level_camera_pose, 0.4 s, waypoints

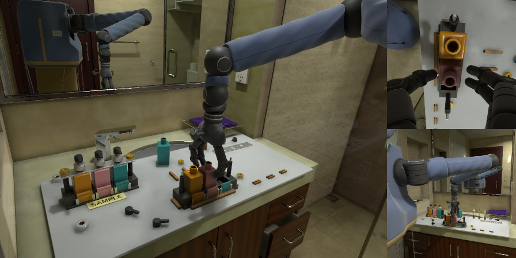R 75 439 748, -2 100 1, -57 -2 82, 63, tips 0 -43 169, 15 42 171, -15 42 171. Base. Camera 1348, 2 37 93, 100 -6 0
R519610437498600501443498582063t500500500i500500500m500500500 B500500500

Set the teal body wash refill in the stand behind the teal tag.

R515593441499600501430499571075t500494508i500506507m500506507
